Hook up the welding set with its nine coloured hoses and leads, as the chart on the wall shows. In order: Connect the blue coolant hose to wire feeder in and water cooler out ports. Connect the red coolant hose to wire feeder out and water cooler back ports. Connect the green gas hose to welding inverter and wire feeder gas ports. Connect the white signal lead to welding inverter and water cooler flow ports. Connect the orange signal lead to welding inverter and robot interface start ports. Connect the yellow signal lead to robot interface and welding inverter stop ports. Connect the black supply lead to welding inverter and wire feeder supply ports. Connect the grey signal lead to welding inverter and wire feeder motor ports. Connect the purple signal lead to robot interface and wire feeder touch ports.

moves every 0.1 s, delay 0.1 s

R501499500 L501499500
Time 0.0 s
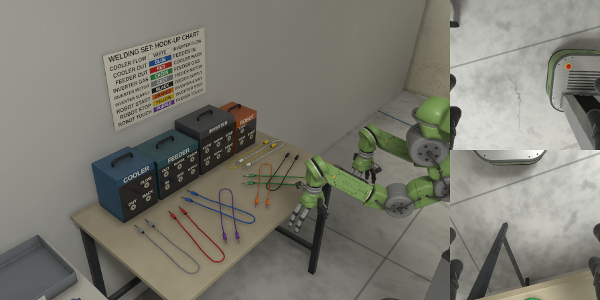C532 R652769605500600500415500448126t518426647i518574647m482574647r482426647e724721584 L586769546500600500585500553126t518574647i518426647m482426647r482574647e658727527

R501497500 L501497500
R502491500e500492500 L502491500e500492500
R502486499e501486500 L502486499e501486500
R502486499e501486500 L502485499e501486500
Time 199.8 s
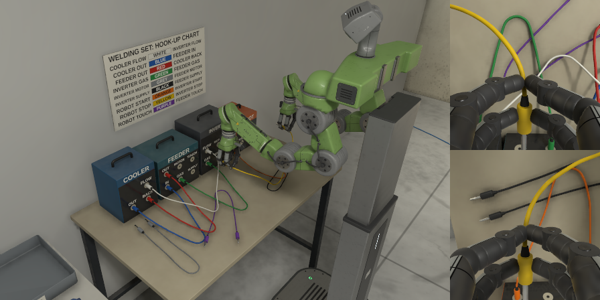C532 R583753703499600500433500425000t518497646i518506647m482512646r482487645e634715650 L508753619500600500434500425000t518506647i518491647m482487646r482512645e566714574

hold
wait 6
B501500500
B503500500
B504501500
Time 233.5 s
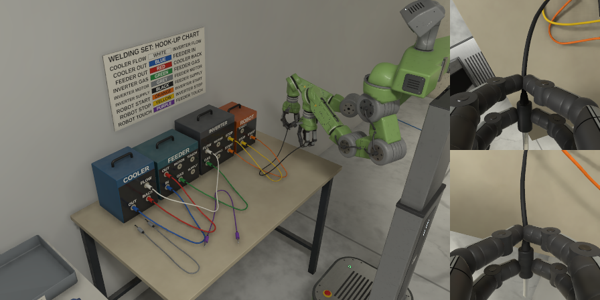C532 R591761730499600500408499540000t519494646i518505646m482513644r482488644e656712689 L601752665500600500461500592000t518504647i518492647m482488646r482513646e635713600

R504454519 L505473540501499500500
R504455519500499499500 L503470540501494500500
R508457517500497500500 L499473532500487500500
R521468509500488500500 L490485510501476500500
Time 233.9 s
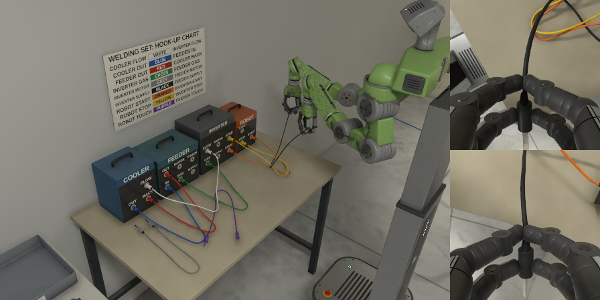C532 R592742738500600500408499539000t519494646i518505646m482513644r482488644e654700695 L602741681500600500458500591000t518504647i518492647m482488646r482513646e631703613

R534482501500478499500e508494501 L481498488501467500500e493499495
R541499493500472499500 L476507473501462500500e493510487
R543513487500469500500 L474510468501461501500
R543521485500469499500 L474512467500461501500e495513484
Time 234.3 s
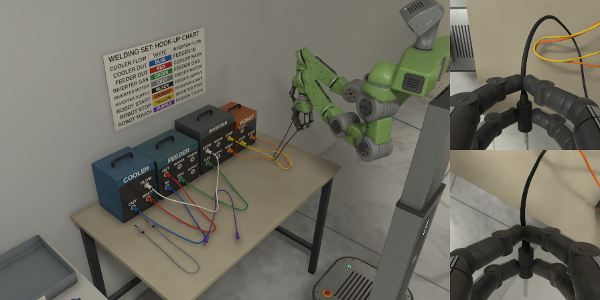C532 R604734740499600501401499512000t519494646i518504646m482513644r482488644e662698694 L595739680500600500423500564000t518504647i518492647m482488646r482513646e628701614

R542522486500469498500 L475512467500461500500
R542522487500469498500 L475512468500461500500e496512485
R541523487500469499500t499529481m500475485r500524485 L476512467500461500500e496513486
R542522487499469499500 L476512467499461500500
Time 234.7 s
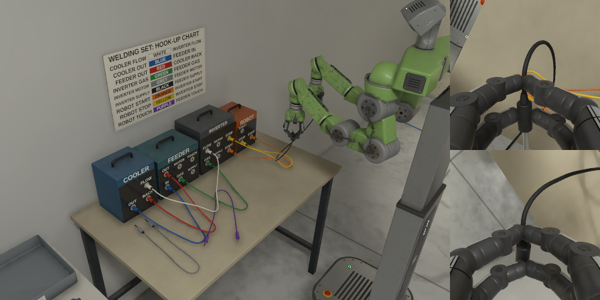C532 R622742734499600501406499467000t519493647i518504645m482505641r482495641e677706685 L583744666500600501401500510000t518504647i518492647m482488646r482513646e627706606

R541520486499470498500 L476512467499461500500e496507489
R534517488500476498500e526502481 L475512467499462501500e495510490
R524513491500483499500m500475484r500525485e518501486 L476511469500463501500
R513507495500490499500e509502493 L480509475500469500500
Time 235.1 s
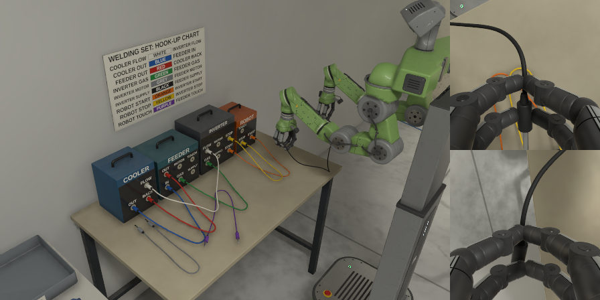C532 R638751729499600501427500431000t519494646i518504645m482505641r482495641e691710676 L572750652500600500411500454000t518504647i518492647m482488646r482513646e625710601

L485507482500477500500
Ri500463473r500525484 L492503490499488501500
hold
L502499499500500500500
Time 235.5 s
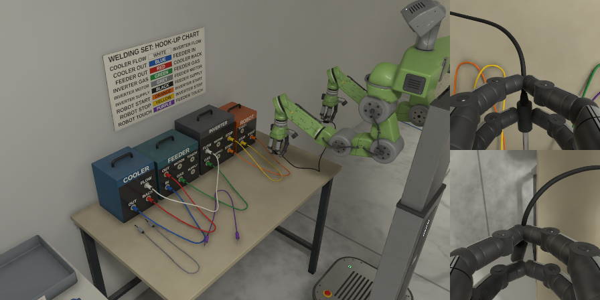C532 R641753728500600501434500425000t519494646i518504645m482505641r482495641e693711674 L565753644500600500433500426000t518504647i518492647m482488646r482513646e624711598

L502499499
hold
hold
hold
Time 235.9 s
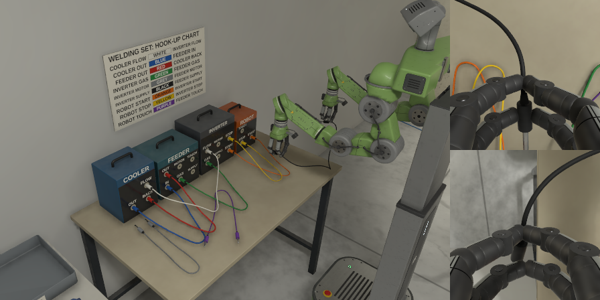C532 R641753728500600500433500425000t519494646i518504645m482505641r482495641e693711674 L565753644500600500433500426000t518503647i518492647m482488646r482513646e624710598

Lt500475483
R500499499
hold
hold
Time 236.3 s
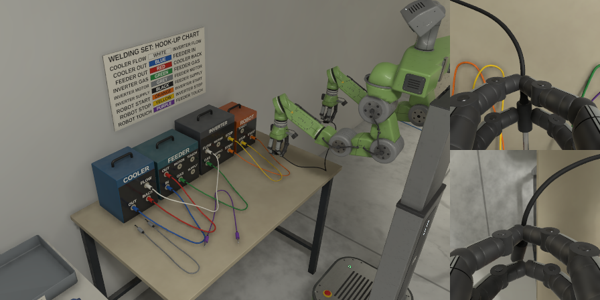C532 R641753727500600500433500425000t519494646i518504645m482505641r482495641e693711674 L565753644500600500433500426000t518500645i518491648m482488646r482513646e624710598

hold
hold
hold
hold
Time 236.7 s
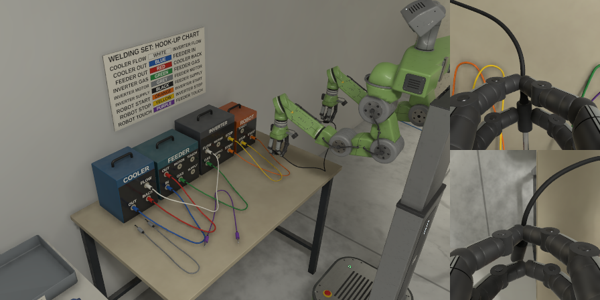C532 R641753727500600500433500425000t519494646i518504645m482505641r482495641e693711674 L565753644500600500433500426000t518500645i518491648m482488646r482513646e624710598

hold
hold
hold
hold
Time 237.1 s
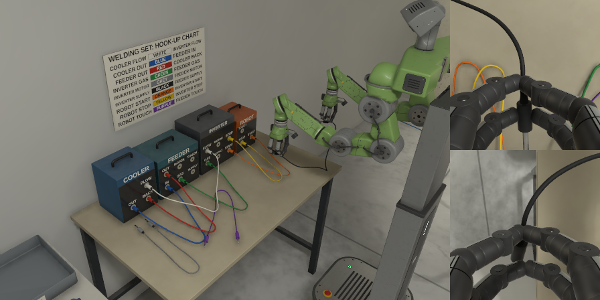C532 R641753727500600500433500425000t519494646i518504645m482505641r482495641e693711674 L565753644500600500433500426000t518500645i518491648m482488646r482513646e624710598

hold
R500501498 L501501500
R495509493 L501511500
R489519488 L501524499
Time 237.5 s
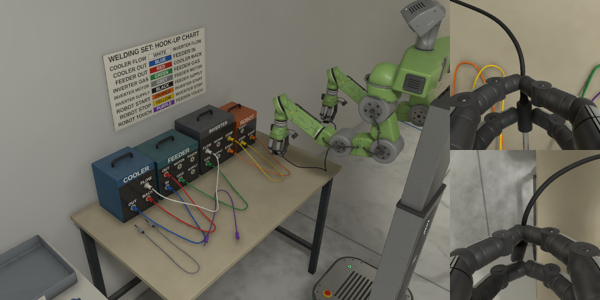C532 R641753727500600500433500425000t519494646i518504645m482505641r482495641e693711674 L565753644500600500433500426000t518500645i518491648m482488646r482513646e624711598

R483528482 L501538499
R480535477 L500545499
R478538476500500501500 L500540499
R477538476 L501528499
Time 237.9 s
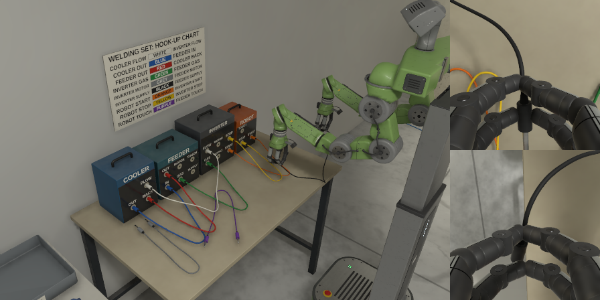C532 R634764720501600500433501425000t519494646i518504645m482505641r482495641e691718672 L565768644501600500433501426000t518500645i518491648m482488646r482513646e625718597

R478537476 L501514500
R479538477
R484536482
R489533487
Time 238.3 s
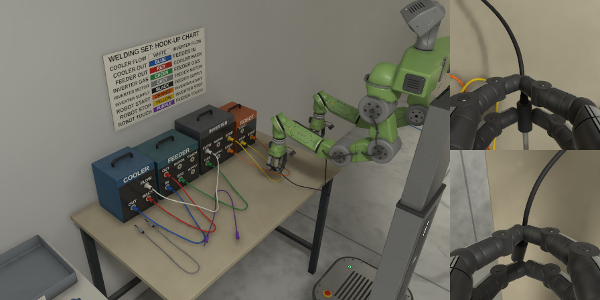C532 R624781711501600500433501425000t519494646i518504645m482505641r482495641e689726670 L565776644500600500433500426000t518500645i518491648m482488646r482513646e626722597

R493530492
R497527495499500501500
R499524497
R500521499t499528482i500464473
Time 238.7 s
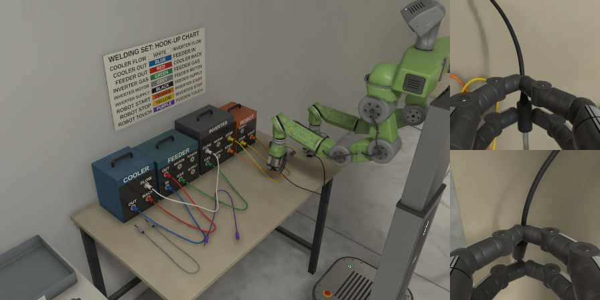C532 R620795707501600500433500425000t519494646i518504645m482505641r482495641e687730669 L565776644500600500433500426000t518500645i518491648m482488646r482513646e626722597

R501512500t499519488i500475483m500484491r500516491 L501499499
Rt499500497i500498496m500502501r500498501
Rt499486500i500516501m500515505r500485505
Rt500483501i500519502m500516505r500484505
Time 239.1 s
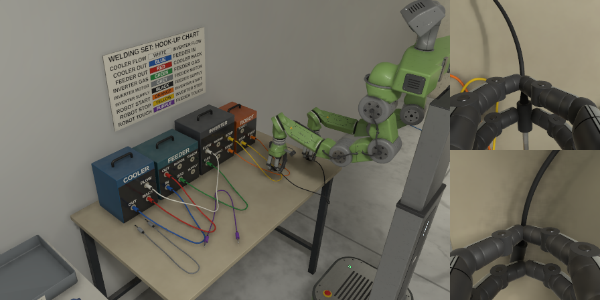C532 R620801707500600499433500425000t519493646i518504645m482506642r482495642e687732669 L565776644500600500433500426000t518500645i518491648m482488646r482513646e626722597

Rt500487502i500517503r500486504
hold
Ri500503500
hold
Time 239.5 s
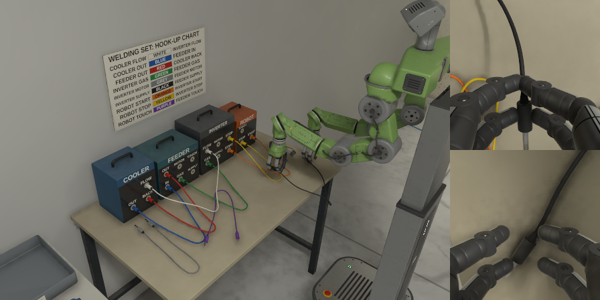C532 R620801707500600499433499425027t518478647i518521647m482521647r482479647e687732669 L565776644500600500433500426000t518500645i518491648m482488646r482513646e626722597

hold
hold
hold
hold
